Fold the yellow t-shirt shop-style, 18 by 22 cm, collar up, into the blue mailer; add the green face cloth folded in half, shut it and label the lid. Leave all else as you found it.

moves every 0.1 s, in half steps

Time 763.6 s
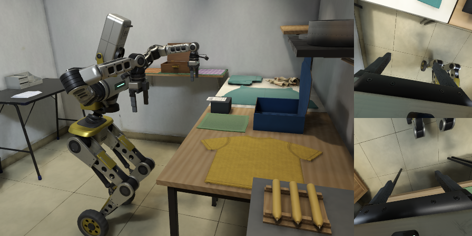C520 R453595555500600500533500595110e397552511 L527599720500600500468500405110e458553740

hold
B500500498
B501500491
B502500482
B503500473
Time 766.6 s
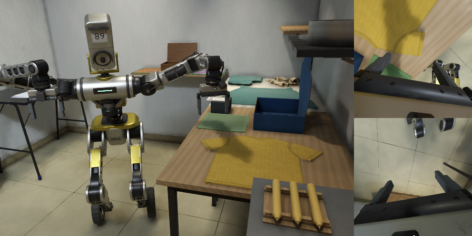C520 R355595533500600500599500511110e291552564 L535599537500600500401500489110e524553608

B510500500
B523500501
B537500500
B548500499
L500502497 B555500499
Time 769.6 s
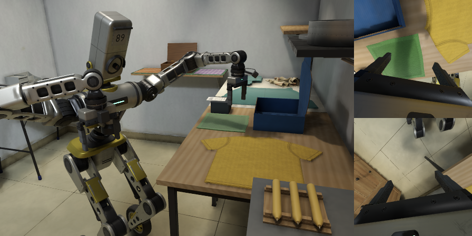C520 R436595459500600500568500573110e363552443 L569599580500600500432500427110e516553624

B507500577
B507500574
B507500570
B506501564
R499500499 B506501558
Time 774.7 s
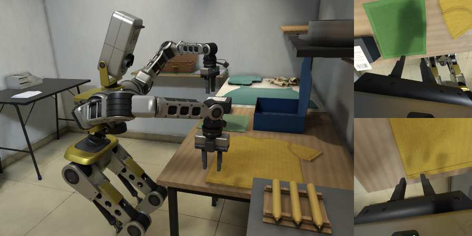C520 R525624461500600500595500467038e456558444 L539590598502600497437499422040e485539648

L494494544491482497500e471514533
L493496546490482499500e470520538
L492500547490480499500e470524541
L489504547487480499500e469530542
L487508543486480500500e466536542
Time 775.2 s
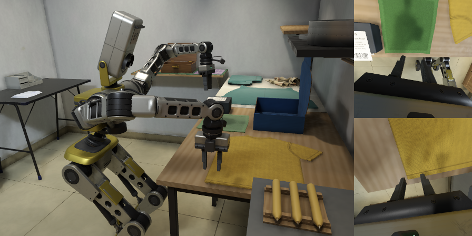C520 R525624461500600500595500467038e456558444 L537590610505599487452491413040e477545659

L484514537483480501500e470544541
L484518529482480502500e472552539
L484522520479484505500e479558535
L483526509478486506500e481564532
L484530496476488505500e490570526
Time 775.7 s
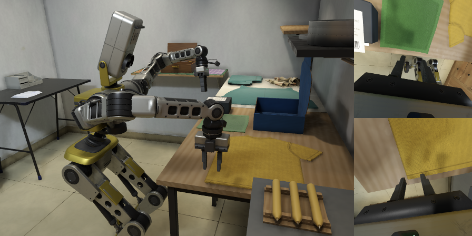C520 R525624461499600500595501467038e456558444 L533595617506595470468473409040e470561669

L487532482476492505500
L490530469478498506500
L493530458476502508500e520568502
L495530449476506508500e528572493
L502528439478512506500e541574486
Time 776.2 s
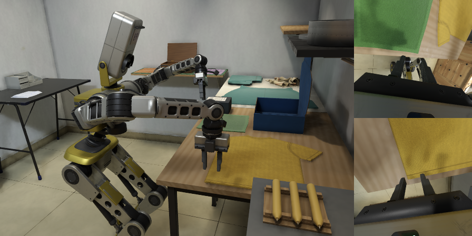C520 R525624461500600500595500467038e455558444 L531603608500586449472451417040e473581671

L505526431482518505500e553566473
L507524422484524502500e557556466
L508522415487526502500e562546457
L508518409489530500500e568534448
L505514406494532497500e567524443
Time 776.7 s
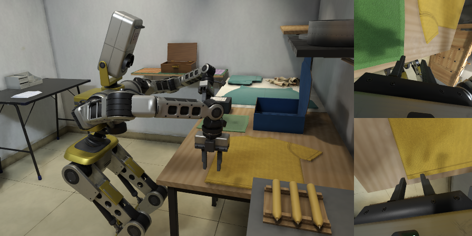C520 R525624461500600500595500467038e456558444 L532610586484578439456440433040e489596661

L501512405500534494500e567510437
L497506404503536491500e566490436
L494504410507536490500e561478434
L492500415511534488500e556472432
L489498421514532485500e550466429
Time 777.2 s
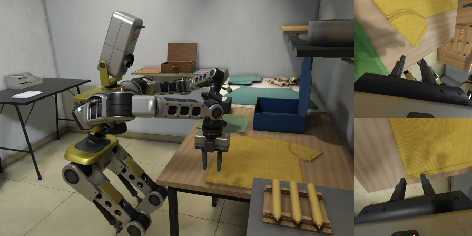C520 R525624461499600500595500467038e456558444 L531612561472582451432446450040e507593642

L489498430516530482500e543458431
L491498439518528481500e536452432
L491498448519526480500e529448440
L494496456519524480500e519446444
L499496463519520480500e514446447
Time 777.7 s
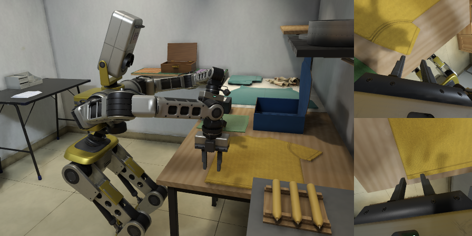C520 R525624461499600500595501467038e456558444 L529611544477594473413468463040e516580624

L502494472519518480500e508446450
L502494477518516481500e504448455
L505494483518512484500e500456462
L505494489515510484500e498458468
L505494491514508485500e496466472
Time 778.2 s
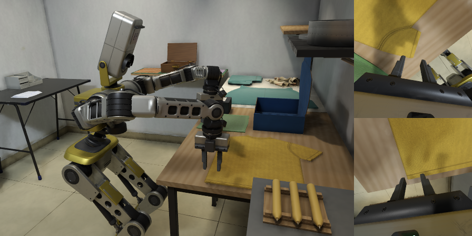C520 R525624461500600500595500467038e456558444 L530610539492599492405490472040e517566612

L507492493512506487500e496472475
L507494496510504490500e497478480
L504496498507504493500e497484489
L501498499
hold
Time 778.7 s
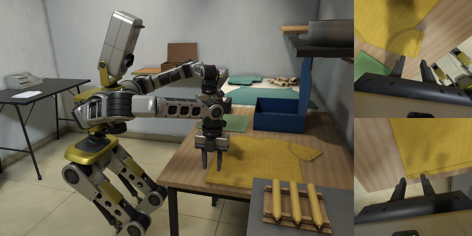C520 R525624461500600500595500467038e456558444 L531608538500600500403500476040e516561608

hold
R501506499 L500526500
R501512499 L499550499
R503516500 L500560500
R500514500 L500554500
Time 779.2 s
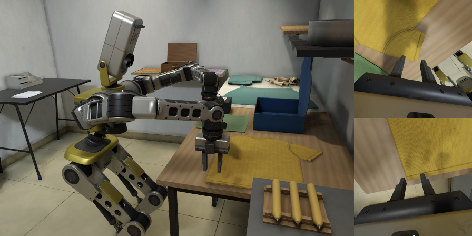C520 R525627461500600500595501468038e456559444 L531616537500600500403500476040e517565608

R501514499 L500550500e503516503
R501514499 L500546497499502499500
R500514500 L500540497
R500512500 L500536500
R500512500 L499530501
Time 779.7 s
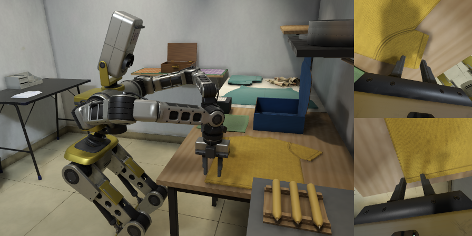C520 R525630460500600500595500467038e457561444 L531629537500600499403500477040e518570608

R500512500 L500524500
R500512500 L500520500
R500512500 L500518500
R500512500 L500514500
R500512500 L500512500
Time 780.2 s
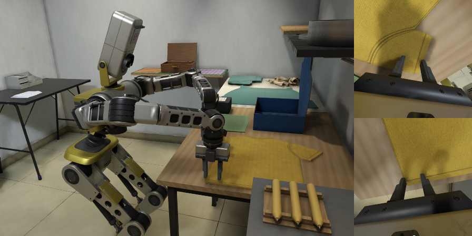C520 R525633461500600500595500467038e457562444 L531634537500600499403500477040e519573608

R500512500 L500510500
R500510500 L500506500
R500506500
hold
hold
R500504500500500500493 L500506500501500501493
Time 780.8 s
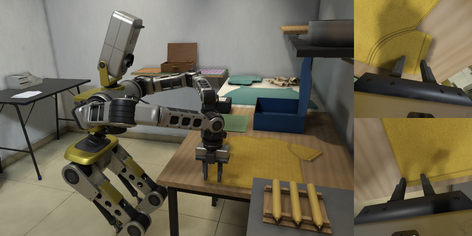C520 R525635460500600500595500467038e457563444 L531635537500600499403500477040e519574608

hold
hold
hold
R500502500501500501495 L500504500501500499494
Re500494503
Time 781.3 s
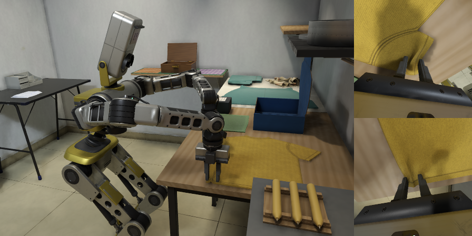C520 R525635460500600500595500468027e457563444 L531635537500600500403500476028e519574608

R500504500500500500500
hold
hold
R499502499501500501494 L500504500500500500494
hold
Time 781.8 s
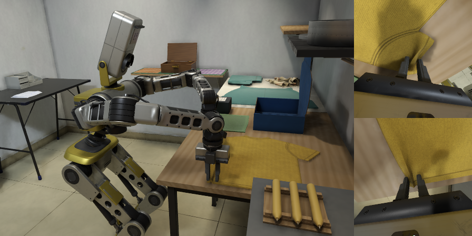C520 R525635460500600500595500468021e457562444 L531635537500600500403500477022e519573608

hold
R500504500
R500504500500500500495 L501504501500500500494
hold
hold
hold
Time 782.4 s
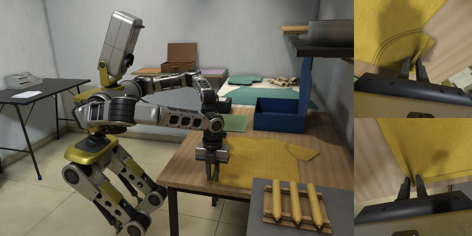C520 R525635460501600500595500467016e457562444 L531635537501600500403500477016e519573608

R499504501499500501494 L500504500500500500494
hold
hold
hold
R500504500501500501497 L500504500501500501497
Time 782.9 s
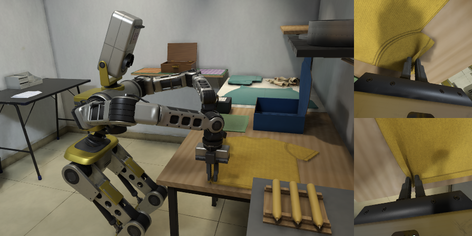C520 R525635460500600500595500467011e457562444 L531635537501600499403500477011e519574608

R500504500501500501497
hold
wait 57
R496498502 L496498502
R490494502 L490494505
R487492505500500500495 L487492505
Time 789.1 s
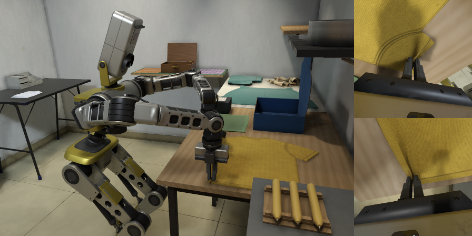C520 R524635461500600500595500467007e457562443 L530634537500600500403500477007e519573608

R487492505 L486492503
R485494505 L485494505
R482496505 L482496508
R479498508 L479498508
R478500509 L478498506
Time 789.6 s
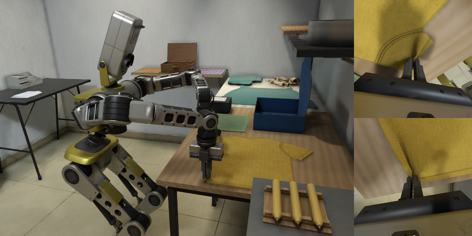C520 R520633462500600500595500467005e453560441 L525633539500600500403500477007e518572611

R476500508 L476498508500500500495
R473500508500500500500 L473498511e498492511
R471500511 L471500511e498492511
R469498510 L469500510e497494509
R468498511 L466500510
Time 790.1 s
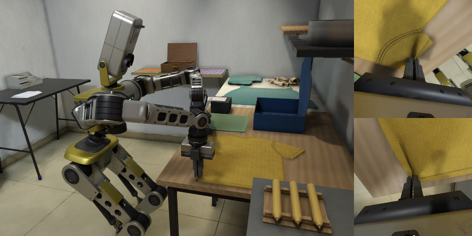C520 R512633465500600500595500467005e448558438 L518633541500600500403500477004e518571613

R465500511 L464498513
R464500513 L462498514
R461500513 L462500514
R457500514 L459500514
R455500516 L457500514
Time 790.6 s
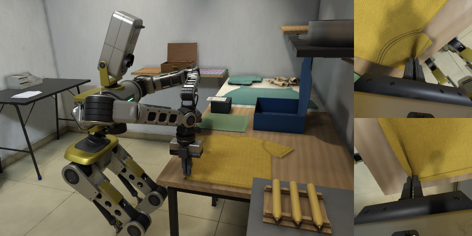C520 R502633468500600500595500468005e441557435 L507632545500600500403500477004e517570616

R455500516e473508483 L454500514
R457500514 L457500514
R472502509 L472500509
hold
R500500500
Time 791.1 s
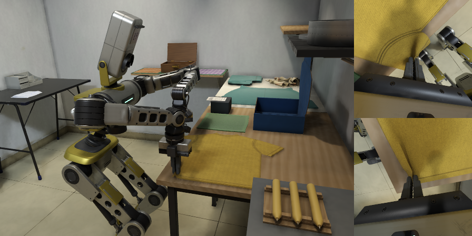C520 R493633471500600500595500467005e436558432 L499632548500600500403500477004e517570617

hold
hold
R503496500 L507492498500504500500
R506492497 L518480495500512500500
R508492497 L525474491500516500500
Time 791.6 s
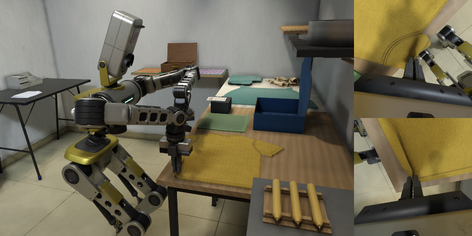C520 R494632471500600500595500467005e436558432 L501630547500600500402500482004e517569618

R510492498 L528474491500516500500
R510492498 L527474492500516500500
R508492497 L527474492500516500500
R508492497 L528476491500516500500e498488496
R508492497 L529476492500516500500e497484494
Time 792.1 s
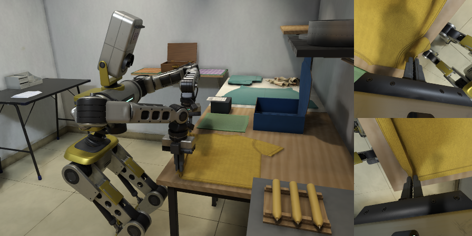C520 R497630470500600500595500468005e437558433 L509623545500600500400500497004e516567617

R511492497 L529478492499516499500e498492496
R511492497 L528478491499516499500e500494492
R511494497 L531480490501518499500
R510494495 L531480490501518499500
R511494497 L531482490500518500500
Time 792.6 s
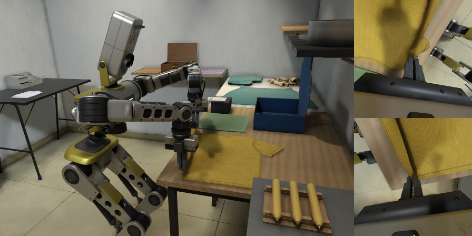C520 R499628469500600500595500468005e439557434 L517617542500600500401500514004e516565615

R511492497 L531480490500518500500
R511494497 L532482489500518500500
R513494495 L534482490499518499500
R514494497 L534484490499518499500
R514494497 L534486490500518500500
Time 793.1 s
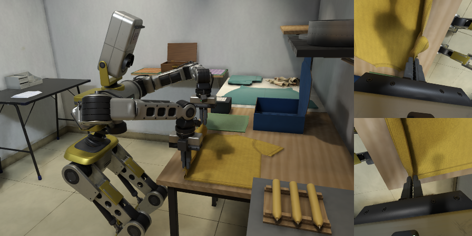C520 R503626468500600500595500467005e440557435 L526612540500600500405500530004e517564611

L524490492500514500500
hold
R500500500
R501500499 L500500500
hold
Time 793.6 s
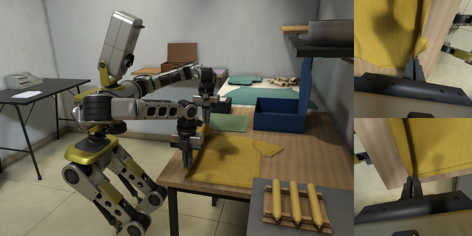C520 R504626468500600500595500467005e441557435 L528611539500600499406500535004e517564610

hold
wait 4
R504500498500500503500 L515508495501506501500
R510502498502500507500 L528516491502514504500
R513504498503500508500 L532520489502516504500
R511504497503500508500 L532518489502516504500
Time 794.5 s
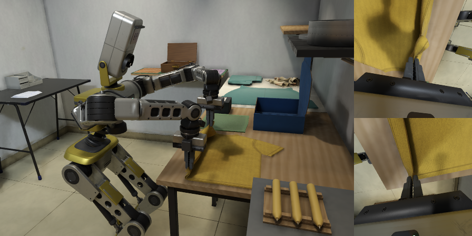C520 R506626468496600501594504468005e444557436 L533614537498600501409498541004e517566607

R510502495502500507500 L531518490502516504500
R511504497502500507500 L529520492500516503500
R511504497503500508500 L528520491500516503500
R511504497504500507500 L527520492502516504500e501504476
R508506497503500506500 L524520492502516504500
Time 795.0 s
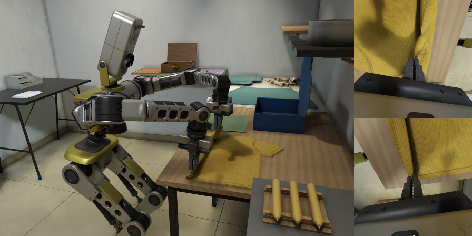C520 R509627467489599504594512468005e449559438 L541619535494600502417493555004e518570600

R508504497502500507500 L524518492499514504500
R510504498502500507500 L522520494499512504500
R510506498502500507500 L522520494500512503500
R507506496502500507500 L521520492500514503500
R508506497502500507500 L520520494500514503500
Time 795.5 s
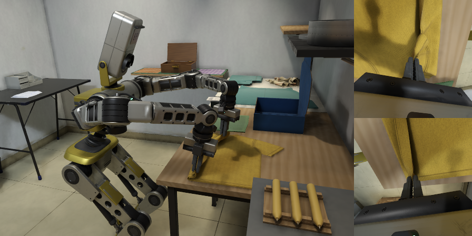C520 R511629466483598506593518468005e453561441 L547624533490599503425491565003e518573594

R507508498503500508500 L518522495500512503500
R507508498503500508500 L518522495500512503500
R508508497503500506500 L518522495499512504500
R507506498503500506500 L514520497500512503500
R504504498 L508512497
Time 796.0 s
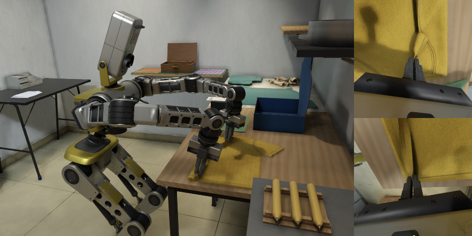C520 R513631465476597509591525469005e457563443 L552630531487599504433488573003e518577588

L503504500500502500500
R500500500
hold
hold
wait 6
R496500502 L493502502
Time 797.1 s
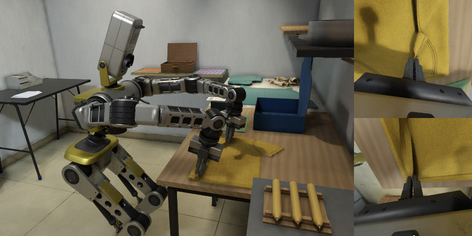C520 R513631465476597509591526469005e458564444 L552631531487599504434488574003e518577588

R492502503 L485502505
R490502502 L483502506
R493500502 L487502505
R496500502 L490502502
R496500502499500501510 L493502502500500500510
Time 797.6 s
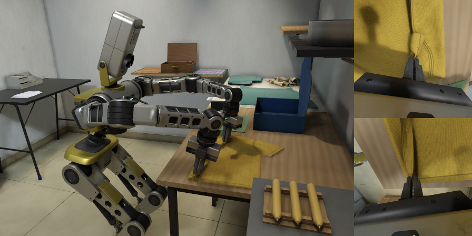C520 R511631466476597509591526469005e456563443 L549631533487599504434488574003e518577592

R497500500499500501507 L496502502500500500508
hold
L500500500
R501500501500500500512 L500498500500502500512
R501498501
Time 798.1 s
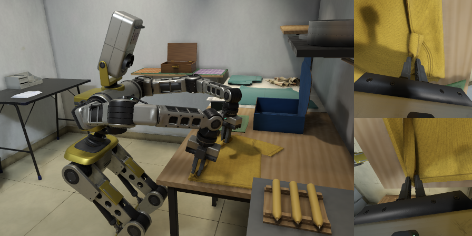C520 R511631466475597508591526469019e456563443 L548631533487599505434488574013e518577593

R501498499500500500517 L501498499500500500522
R501496499 L501498499
R503496500 L503496500
hold
hold
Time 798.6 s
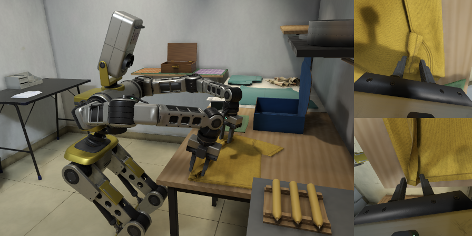C520 R512630466475597508591526469036e457563443 L549631533487599504434488574035e518577592

hold
R499504499497500489500 L501504499498500493500
R500508497492500476500e467482480 L503506497494500486500
R503506497492500471500 L503506497494500483500
R504504498491500472500 L504504498494500483500
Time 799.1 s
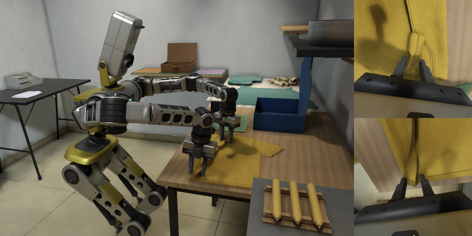C520 R512631465492600503594509468036e451560440 L549632532497600501433497575035e519577596

R506504497494500480500 L505502494495500487500e499488516
R508502497497500489500 L507500490497500492500e499490501
R515500495 L511500485498500493500
R520500494498500496500 L515500484498500493500
R524500492497500494500 L519500482497500492500
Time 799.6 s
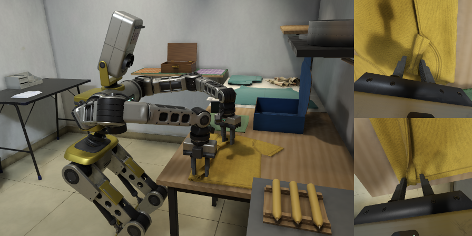C520 R516632464501600500595499468036e449560439 L552632529506600498433505574035e519576596

R525500491497500494500 L522500479497500492500
R528500491498500493500 L523500478498500493500
R531502490498500493500 L523498478498500493500
R528500491498500493500 L522498479497500492500
R527500492 L523500481497500492500
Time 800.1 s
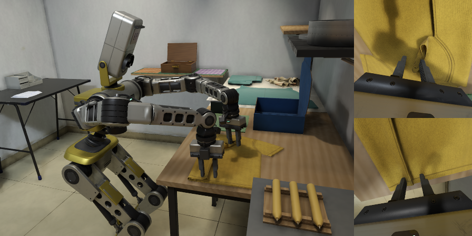C520 R523632461507600498594493468036e452561440 L558632523513599496434512574035e518576590

R522500494498500496500 L522500485498500493500
R517500494497500494500 L518498489497500494500
R513492495499500499500 L514492494
R508486497503500506500 L511486494499500499503
R506478500503500508500 L511476497
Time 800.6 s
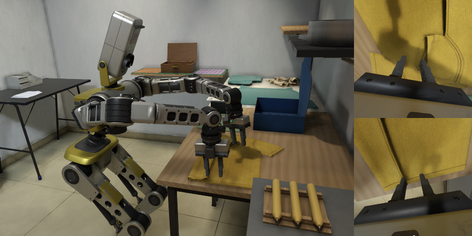C520 R527630460506600498594494468036e455561442 L562630521516599494434515574038e517576586

R503468500503500508500 L510468498
R503460500503500508500 L507462498
R501462499503500508500 L506462497
R500476500 L504476498
hold
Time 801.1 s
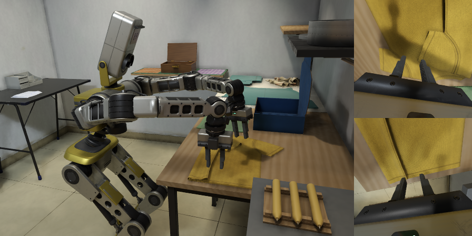C520 R527622460500600500595500468036e457559445 L564621520516599494434515574038e516572584

hold
hold
B504500500
L500500500 B515500500
R501502499 B530500500
B544500500
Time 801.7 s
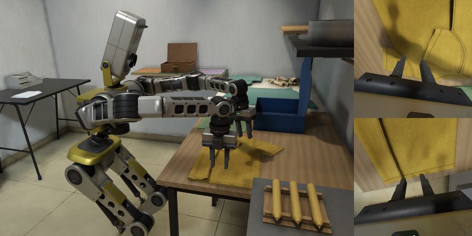C520 R533621458501600500595499468036e463559443 L570621518516598494434515574038e522573582

B553500500
B556500500
B554500500
B547500500
B535500500
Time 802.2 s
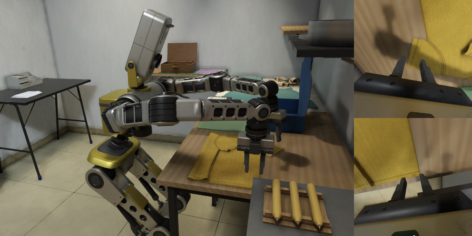C520 R561622449500600500595500468036e490559434 L597622509516599494434515574038e549573573

B519500500
hold
hold
hold
hold
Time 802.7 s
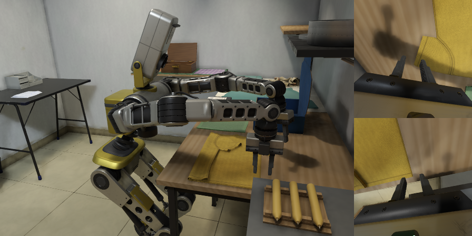C520 R565622447500600500595500468036e494559432 L602622508516599494434515574038e554573571

hold
hold
R492512503 L496512510502500504500
R485522505 L492524520503500508500
R482526505 L491528522503500511500
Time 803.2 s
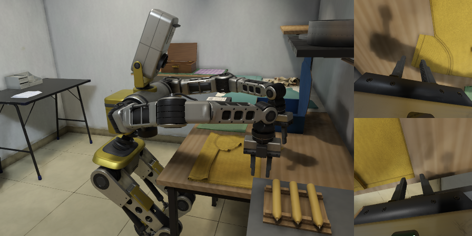C520 R563625448500600500595500468036e493560431 L601625510512599495434511574038e554574573

R482524505500500500497 L492524520503502511500
R485524505 L492522520506500511500
R487522505 L492522517506500511503
R492520503 L493520510503500511500
R494518503 L495518509502500510500
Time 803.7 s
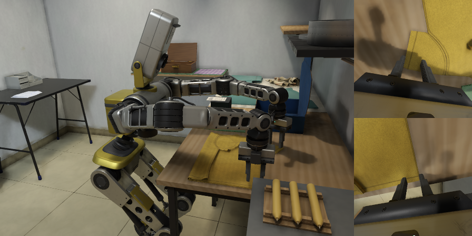C520 R559631449500600500595500468033e491562429 L599631515502600499433502575041e555577573

R496516502 L497516506
R497514500 L500514503501500501500
R497514500 L500512503
R500512500 L499512501
R500510500 L500512503
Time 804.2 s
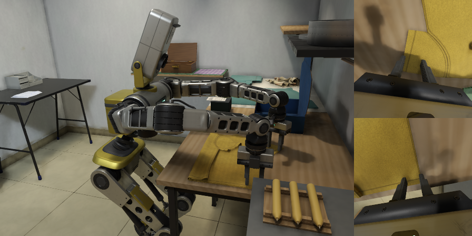C520 R559634449500600500595500468033e491563428 L598634515500600500434500575041e555579573

R500510500 L501510501
L500504500500500500497
L500504500500500500496
L500504500500500500509
hold
